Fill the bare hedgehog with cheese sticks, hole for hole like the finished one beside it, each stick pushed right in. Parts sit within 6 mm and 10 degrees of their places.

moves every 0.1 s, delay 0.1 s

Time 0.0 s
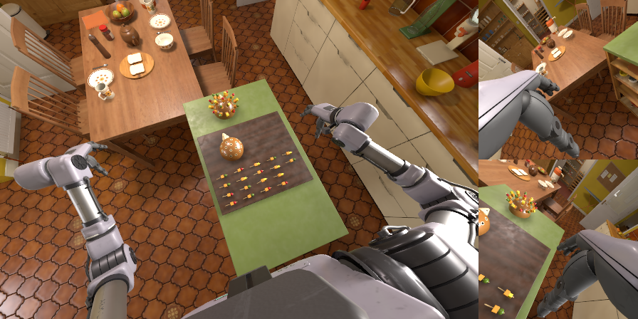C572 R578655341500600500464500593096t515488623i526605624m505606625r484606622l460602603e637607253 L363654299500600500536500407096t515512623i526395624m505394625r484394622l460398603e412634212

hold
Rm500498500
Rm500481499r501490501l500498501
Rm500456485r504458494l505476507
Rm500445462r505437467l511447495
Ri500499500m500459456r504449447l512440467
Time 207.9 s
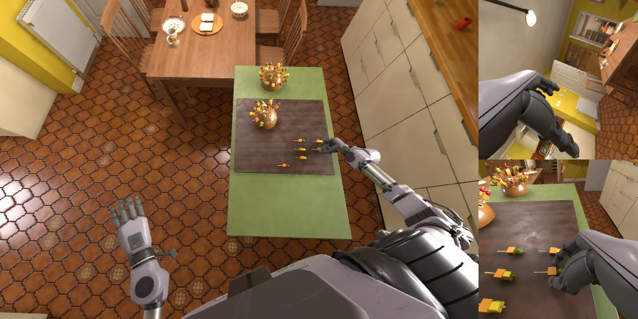C572 R609703334443582502529518594007t515531625i522563626m505543574r489540566l473537559e628616240 L408644250437560549499562422096t515512623i526395624m505394625r484394622l460398603e443623128

R500501500t500505500i500495500
Rt500501500i500499500
Rt501510496i499490496m500500499r500500499l500500499
R500500499t502520492i498481492m500500497r500500497l500500497
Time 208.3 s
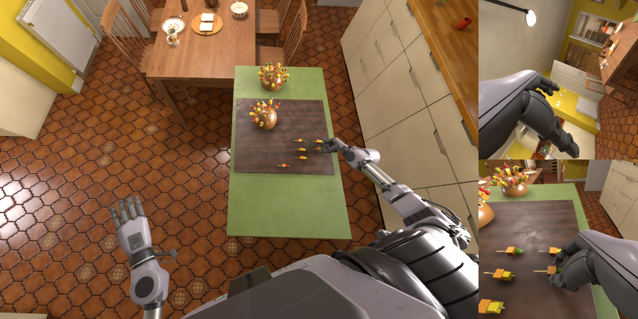C572 R609703334443582502529518594004t515533625i522561626m505543574r489540565l473537559e627616240 L407644250437560549499562422096t515512623i526395624m505394625r484394622l460398603e443623128

R500496499t503527489i498475488
R499491501501499500500t504525489m500500497r500500497
R492488505502493497500t506525490i498476488m500500497r500500497l500500498
R484488510504487494500t507524490m500500497l500500498
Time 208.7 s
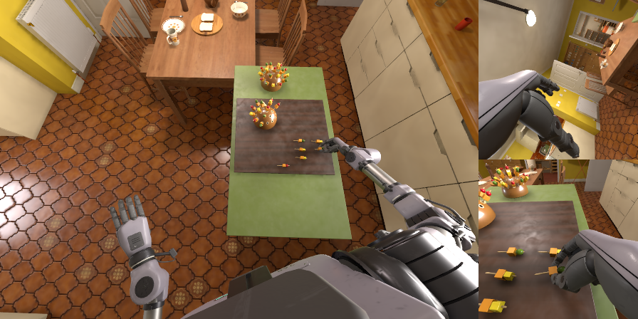C572 R609701334443582502528517595000t512537623i521558625m505543571r489540562l473537556e629613240 L408644250437561549499562422096t515512623i526395624m505394625r484394622l460398603e443623128

R478490515506484493500i498475488m500500497r500500497l500500498
R476491518507483494500t508524490m500500497l500501498
R475491520509483495500m500500497r500501497l500501498
R475492522510484496500
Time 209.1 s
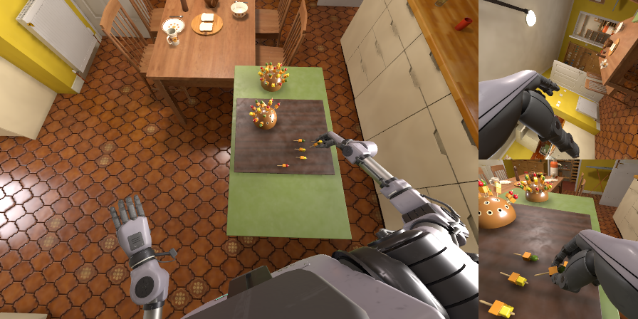C572 R600696341452588497505506600000t512537623i521558625m505544567r489540559l473538554e625618245 L407644250437560549499562422096t515512623i526395624m505394625r484394622l460398603e443623128

R476493522511486496500t508524490m500500497r500501498l500501498
R477492522512486496500
R477491521513486497500
R478491519513487497500m500501499r500501499l500501499
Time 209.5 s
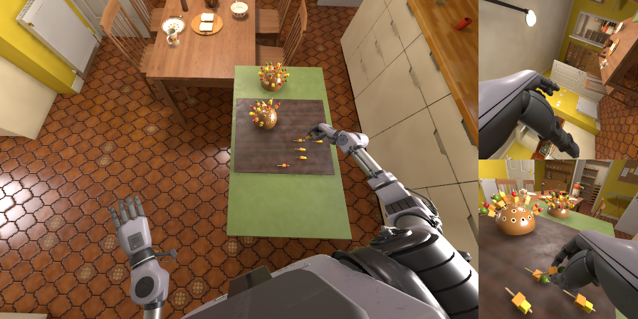C572 R589693350457590503482489598000t512537624i521558625m505544564r488542556l472539552e618623251 L407644250437560549499562422096t515512623i526395624m505394625r484394622l460398603e443623128

R478490518514487497500
R479490517514488497500
R480490517514488497500
R479491516515488497500
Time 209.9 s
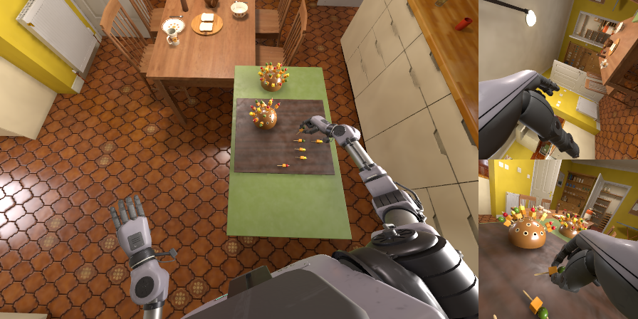C572 R580689359460591514464471588000t513537624i521558625m505544563r488543556l472540551e613626256 L408644250437560549499562422096t515512623i526395624m505394625r484394622l460398603e443623128

R480491515516489497500
R480491514516490497500t509524490
R480491514516491497500
R480492514517492497500
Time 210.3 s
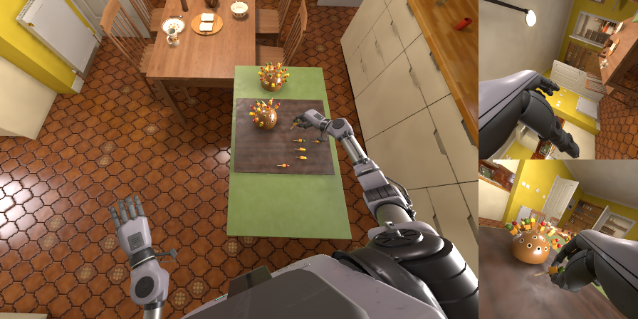C572 R571685366461588528449454572000t513536624i521558625m505545563r488543556l472540551e608628260 L408644250437560549499562422096t515512623i526395624m505394625r484394622l460398603e443623128

R480492513517492498500
R480493513518493498500
R480493513518494497500
R480494512518494497500
